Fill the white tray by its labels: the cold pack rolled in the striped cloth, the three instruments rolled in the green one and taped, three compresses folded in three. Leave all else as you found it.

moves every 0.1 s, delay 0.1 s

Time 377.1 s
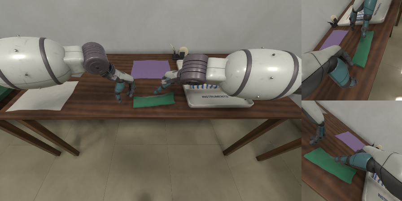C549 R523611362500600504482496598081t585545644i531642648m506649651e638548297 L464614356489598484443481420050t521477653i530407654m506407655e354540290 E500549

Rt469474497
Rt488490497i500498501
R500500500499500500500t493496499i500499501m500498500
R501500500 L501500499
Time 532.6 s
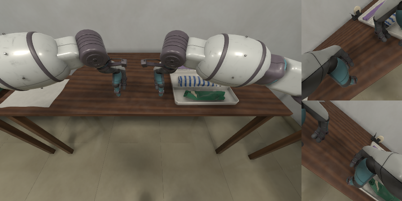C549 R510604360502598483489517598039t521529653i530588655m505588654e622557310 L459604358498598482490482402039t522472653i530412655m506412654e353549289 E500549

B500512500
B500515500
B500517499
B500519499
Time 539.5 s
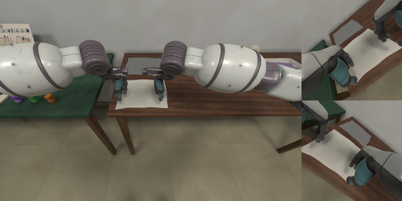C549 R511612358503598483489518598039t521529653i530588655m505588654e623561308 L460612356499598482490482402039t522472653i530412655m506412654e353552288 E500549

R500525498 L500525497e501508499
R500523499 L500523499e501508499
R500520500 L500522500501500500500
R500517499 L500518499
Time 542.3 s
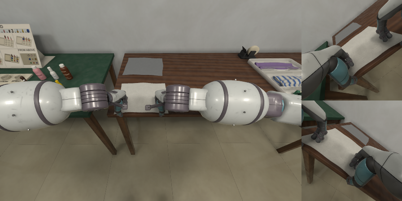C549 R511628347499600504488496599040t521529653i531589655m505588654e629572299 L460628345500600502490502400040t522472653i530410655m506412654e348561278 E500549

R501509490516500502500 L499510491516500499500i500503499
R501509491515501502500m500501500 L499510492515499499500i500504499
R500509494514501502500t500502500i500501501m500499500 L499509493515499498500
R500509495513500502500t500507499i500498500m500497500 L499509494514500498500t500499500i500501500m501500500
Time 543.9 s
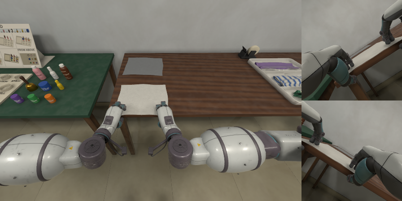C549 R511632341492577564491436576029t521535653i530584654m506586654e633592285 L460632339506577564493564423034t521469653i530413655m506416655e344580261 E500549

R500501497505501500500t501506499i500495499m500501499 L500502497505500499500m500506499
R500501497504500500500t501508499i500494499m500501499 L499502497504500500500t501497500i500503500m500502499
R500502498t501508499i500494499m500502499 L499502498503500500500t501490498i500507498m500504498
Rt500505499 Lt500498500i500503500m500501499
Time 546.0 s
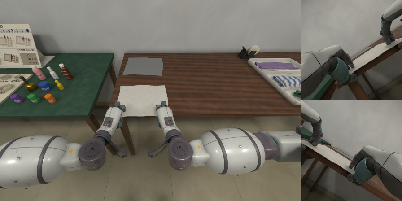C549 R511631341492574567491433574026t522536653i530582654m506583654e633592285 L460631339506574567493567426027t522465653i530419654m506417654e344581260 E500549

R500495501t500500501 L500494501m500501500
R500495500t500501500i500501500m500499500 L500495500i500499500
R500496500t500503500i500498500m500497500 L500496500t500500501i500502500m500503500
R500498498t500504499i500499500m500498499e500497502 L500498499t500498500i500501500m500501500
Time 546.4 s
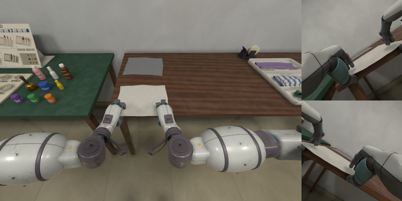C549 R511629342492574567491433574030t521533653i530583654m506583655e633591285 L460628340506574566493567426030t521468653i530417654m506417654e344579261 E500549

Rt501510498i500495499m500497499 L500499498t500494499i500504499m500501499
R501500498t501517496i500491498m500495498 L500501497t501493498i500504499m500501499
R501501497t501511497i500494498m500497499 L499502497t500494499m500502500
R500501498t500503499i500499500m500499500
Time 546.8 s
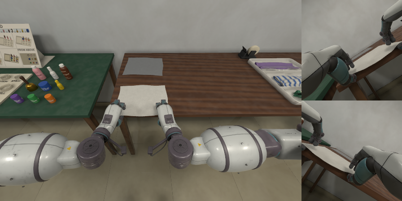C549 R511628341492574567491433574018t522540652i530578653m506579654e633591286 L460628339506574566493567426024t522464652i530420654m506419654e343579260 E500549

R500502499t499497501i500503501 L500501498t500498500i500501500m500501500
R500502499 L500501498t500497500i500502500m500502500
R501501498t500499501i500500501m500500501 Lt500502501i500499501m500503500
Rt500501500i500499500m500499500 Lt500499501i500501501m500504500
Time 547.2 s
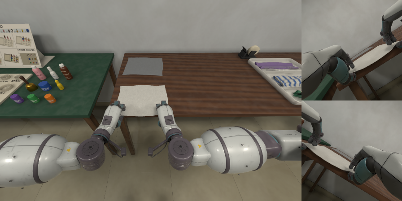C549 R511628340492574567491433574014t522543652i530578653m506578653e633591285 L460628338506574566493567426018t522460652i530422653m506421654e343579260 E500549

Rt500503500i500497500m500498500 Li500502501m500504500
Rt499497502i500501501m500499501 Lt500497500i500504500m500504500
Rt499499502i500498501m500496501 L500501500t500496500i500505500m500504500
R500501500t500501501i500497500m500496500 L500501499i500505500m500504500
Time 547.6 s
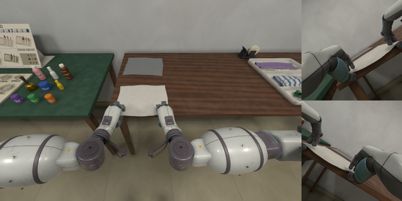C549 R512628340492574567491433574012t522544652i530576654m506577654e633591285 L460628338506574566493567426014t522459653i530424655m506426654e343579260 E500549

Rt500505500i500495500m500494500 Lt500501500i500504500m500504500
Rt500506500i500495500m500495500 Li500505500m500504500
Rt500501500i500496500m500495500 Li500505500m500504500
Rt500499500i500495500m500494500 Li500505500m500504500
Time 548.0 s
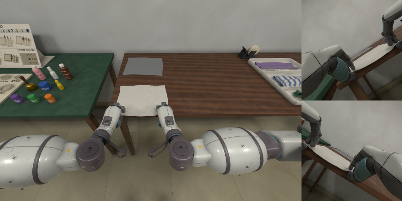C549 R512629340492574567491433574008t521545654i530573655m506572655e633591285 L460628338506574566493567426008t522458653i530429655m506430654e343579260 E500549

R500500500i500495500m500494500 Li500506500m500504500
Ri500495500m500495500 Li500505500m500504500
Ri500494500m500494500 Li500506499m500505500
Ri500494500 Lt500498500i500503499m499500500
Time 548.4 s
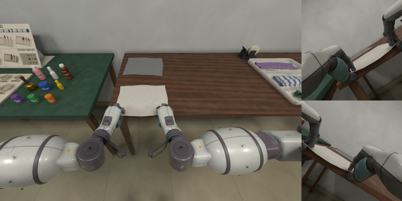C549 R512628340492574567491433574001t521544654i530567655m506564655e633591285 L460628338506574566493567426003t522459653i530436655m506435654e343579260 E500549

Rt500504499i500497499m500499499 Lt501489497i500507497m500502498
Rt501514496i500493497m501496497 Lt502480494i499512495m501504497
Rt502523493i499489495m501493496 Lt502477492i499515494m501507497
Rt503528490i499486493m501492496 Lt501482494i499513495m500504498
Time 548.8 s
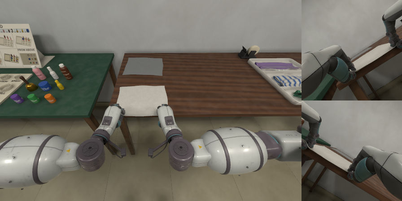C549 R512628340492574567491433574000t521544654i530561654m506561654e633591285 L460628338506574567493567426000t522456652i530439654m506438653e343579260 E500549

Rt502522492i499490495m500494497 Lt501485495i499511495m500503499
Rt501517495i500493497m500495498 Lt501484495i498512495m500503499
Rt501517494i500492496 Lt501483495m501504499
Rt502517495i500489496 Lt501482494i498514494
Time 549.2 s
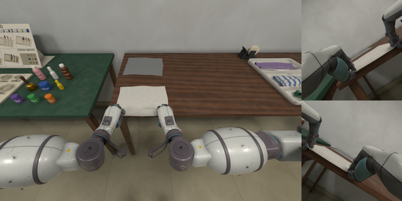C549 R511628340492574567491433573000t521547653i529562655m506560654e633591285 L460628338506574567493567426000t522455652i531439654m506439653e343579260 E500549

Rt502517494i499488495m501494497 Lt502480493i498515494m500505498
Rt502518494i499487495
Rt502519493m501493497 Lt502479492i499516493m500506497
R500501501t502520492i499486494 Lt503478492i500516493
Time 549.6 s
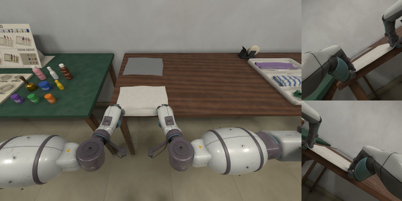C549 R511628340492574567491433574000t522548653i530563655m506561654e633591285 L460628338506574567493567426000t521454653i529439654m505440653e343579260 E500549

Rt502521492
Rt502522492i499485494m501492496
Rt502523491i499484493 Li493512494
Lt500478492i492511495
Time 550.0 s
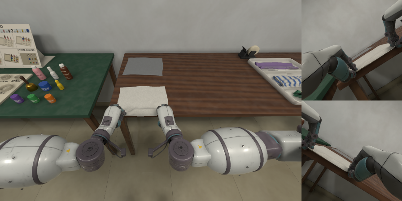C549 R511628340492574567491433574000t522549653i530563655m506561655e633591285 L460628338506574567493567426000t524453653i536442653m506441653e343579260 E500549

Li494513494
Li500517493
hold
hold
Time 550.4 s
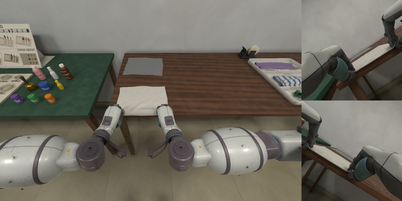C549 R511628340492574567491433574000t522549653i530563655m507561655e633591285 L460628338507574566493567426000t520453652i525438654m506441653e343579260 E500549

Lm501506497
hold
hold
Li503517493
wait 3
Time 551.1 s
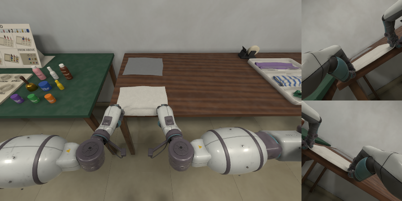C549 R511628340492574567491433574000t522549653i530563655m507561655e633591285 L460628338506574567493567426000t522454653i528439654m506441653e343579260 E500549

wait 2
R500497502 L500497502
R501491504 L500491504
R501484508t502523491e502490505 L500484508
R501478510t502522492e502487507 L500478510t501479492i499514494m500504498
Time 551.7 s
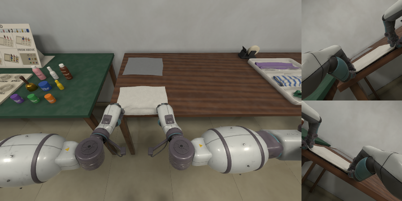C549 R511627340492574567491433574000t522549653i530563655m507561655e633591285 L460627339506575566493567426000t522454653i530440654m506442653e343579260 E500549

R500476513t502523491e501485509 L500475513
R500475515499500500500t502521492i499486494m500493496e501485509 L500475515499500500500t502478492i499515494
R500476518498500500500t501514495i499490496m499495497e501484509 L499476518t502478492i501517493
R501477520t501512496i499492497m499496498e501483509 L499476520499500500500i502517493
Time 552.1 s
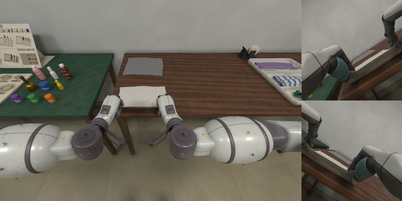C549 R511617346492574566491433574000t522549653i531563655m507561655e634585289 L460617344506575566493566425000t521454653i527439654m505442653e342574262 E500549

R501478522499500500500t501514495i498490496m500495497 L499478521498500501500t503477492m501505498
R501478523498500500500t501517494i498488495 L500478523e502485512
R500479523t502519493i498486494m501494496 L500478524499500500500
R500479523499500499500t502521492i499485493m501493496 L500478524499500500500
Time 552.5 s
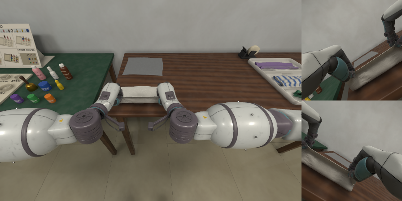C549 R511607355492576564491436576000t521549653i530563655m506560654e634578292 L460607354506576564493565424000t521454653i526439654m506442653e343569266 E500549

R501480523499500499500t503523491i499483493m501492496 L499479523498500500500t503477491
R501478523498500500500e499482509 L499478522498500500500
R501478523498500500500e499481509 L499478522498500500500e503486511
R500478523i502483493e498482509 L499478522e504485511
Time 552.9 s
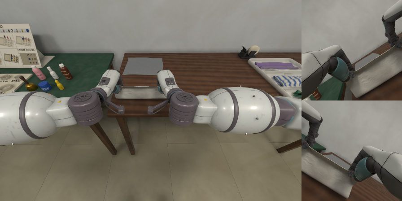C549 R511598365492578562491437578000t520549653i526563655m506560654e633572296 L460598363506578562493563422000t521454653i526439654m506442653e344564270 E500549

R500477522499500500500 L499477523499500501500
R501478522498500499500 L499478522498500501500
R501478522498500499500 L500478522
R500478523498500500500 L500478522498500500500
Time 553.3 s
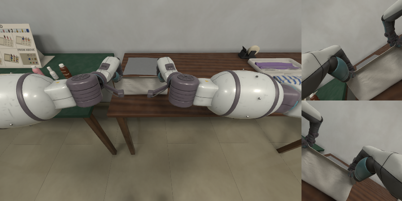C549 R511589374493580560490439579000t522549653i530563655m506560654e632565299 L459589372505580560492560421000t521454653i526439654m506442653e345559275 E500549

R500479522e495483508 L500478522
R500478523499500500500 L499478522498500500500
R500478522498500499500 L500478522e507486512
R501478522 L500478522498500500500
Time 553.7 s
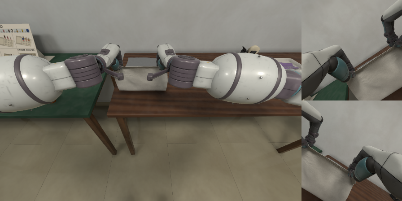C549 R511580383493581558491441580000t522549653i530563655m506560654e631559302 L459580381506581558492558419000t521454653i526439654m506442653e347555279 E500549

R501478522498500500500 L500478521
R500478522 L500477521498500500500
R500477521498500500500 L500477521
R501477521498500500500e494483507 L500477521498500501500e508486512
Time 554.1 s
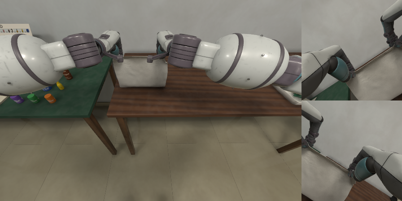C549 R511571392493583556490444582000t522549653i530563655m506560654e628553305 L459571390506583556492556418000t521454653i526439654m506442653e350550284 E500549

R502477521498500500500e495482507 L501477521498500501500e510485512
R503477521498500499500 L503476520498500500500e510485513
R504479519498500499500 L504478519498500500500
R504481517498500500500 L504480517498500500500
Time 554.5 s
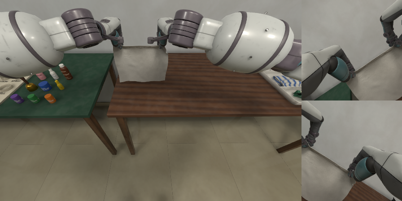C549 R512562400494585553490447584000t522549653i530563655m506560654e626547308 L460562398505585553492553416000t521454653i526439654m506442653e353544289 E500549

R504485514 L503485513
R503488510499500500500t502521492i499486494m500494496 L502489509499500500500
R501494505t502522491i499485493m500493496 L501494505
Rt501516494i498489495m500495497
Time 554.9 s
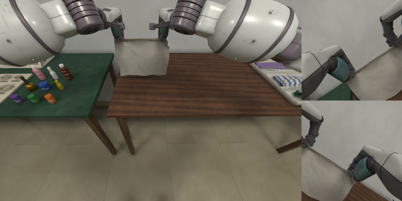C549 R513556405494586551490449585000t522549653i531563655m506560654e624543309 L461556403505586551492551415000t521454653i526439654m506442653e357541293 E500549

Rt500510497i498492497m501497499
hold
hold
hold
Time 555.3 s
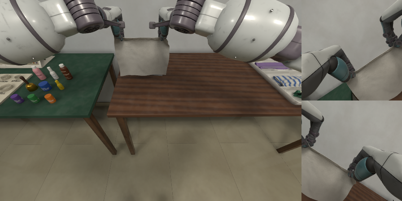C549 R513556405494586551490448585000t522549653i530564655m506559654e624543310 L461556404505586551492552415000t521454653i526439654m506442653e357540294 E500549

hold
hold
hold
hold
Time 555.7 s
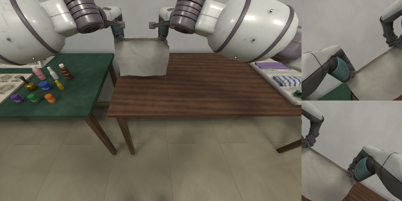C549 R513556405494586551490448585000t522549653i531563655m506559654e624543310 L461556403505586551492552415000t521454653i526439654m506442653e357540294 E500549

hold
hold
hold
hold
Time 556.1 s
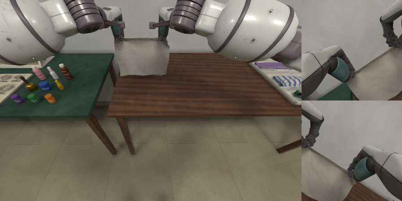C549 R513556405494586551490448585000t522549653i531563655m506559654e624543310 L461556403505586551492552415000t521454653i526439654m506442653e357540294 E500549

B500498500
B500496500
B500493500
R502500500 B500491500
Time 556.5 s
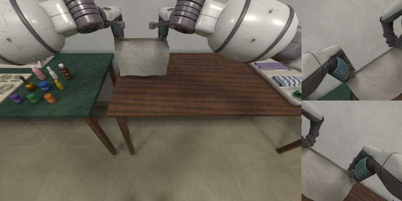C549 R513556405494586551490448585000t522549653i531563655m506559654e624543310 L461556403505586551492552415000t521454653i526439654m506442653e357540294 E500549

B500489500
B500487500
B500485500
B500483500
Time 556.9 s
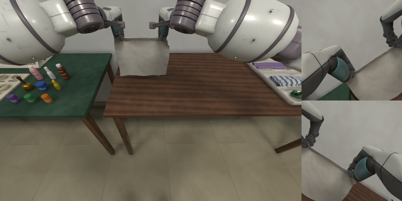C549 R513556405494586551490448585000t522549653i531563655m506559654e624543310 L461556403505586551492552415000t521454653i526439654m506442653e357540294 E500549

B500482500
B500480500
B500477500
B500475500
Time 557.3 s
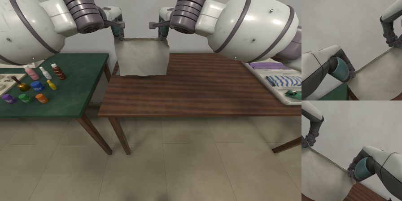C549 R513556405494586551490448585000t522549653i531563655m506559654e623543310 L461556403505586551492552415000t521454653i526439654m506442653e356540294 E500549

B500474500
B500472500
B500470500
B499469500
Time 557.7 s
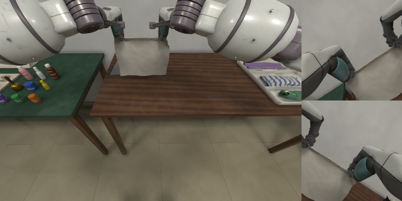C549 R513556405494586551490448585000t522549653i531563655m506559654e623543309 L461556403505586551492552415000t521454653i526439654m506442653e356540294 E500549

B499468500
B500466500
B500465500
B500464500
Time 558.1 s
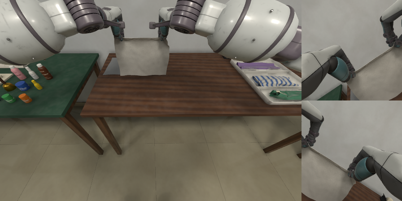C549 R513556405494586551490448585000t522549653i531563655m506559654e623543310 L461556404505586551492552415000t521454653i526439654m506442653e356540294 E500549

B500463500
B500461500
B500460500
B500460500
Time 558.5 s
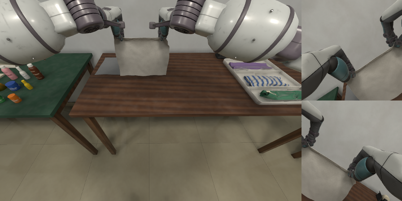C549 R513556405494586551490448585000t522549653i531563655m506559654e624543309 L461556403505586551492552415000t521454653i526439654m506442653e357540294 E500549

B500459500
B500458500
B499458500
B499458500
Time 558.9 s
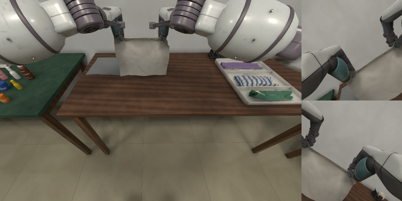C549 R513556405494586551490448585000t522549653i531563655m506559654e622543309 L461556403505586551492552415000t521454653i526439654m506442653e355540294 E500549

B500457500
B500457500
B500457500
B500457500
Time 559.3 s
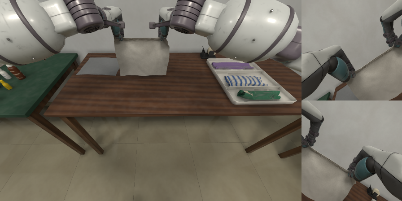C549 R513556405494586551490448585000t522549653i531563655m506559654e622543310 L461556403505586551492552415000t521454653i526439654m506442653e355540294 E500549

B500457500
B500458500
B500458499
B500458500
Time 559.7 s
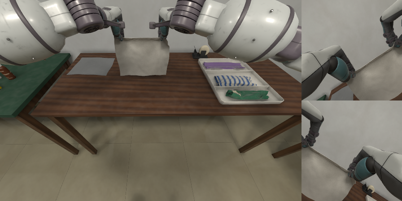C549 R513556405494586551490448585000t522549653i531563655m506559654e622543310 L461556403505586551492552415000t521454653i526439654m506442653e355540294 E500549

B499459500
B499460500
B500460500
B500461500
